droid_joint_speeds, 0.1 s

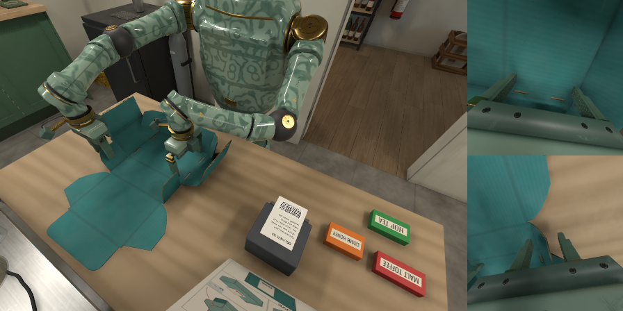R joints 93 15 -84 46 119 -108 64, 644 -164 56, -2 3 -100, 2 -100 -3, 50. L joints 68 13 -60 86 107 -135 21, 512 55 15, 0 -1 -100, -100 -2 0, 110. Torso joints 285. Base. Camera 830 408 550, -58 -33 -74, -52 86 2

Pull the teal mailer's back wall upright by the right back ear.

[0.04, -0.35, -0.03, -0.34, -0.03, -0.09, 0.03, 0.55, 0.01, -0.01, -0.01, -0.01, 0.00, 0.00, 0.01, 0.00, 0.000, 0.000, 0.000, 0.00]
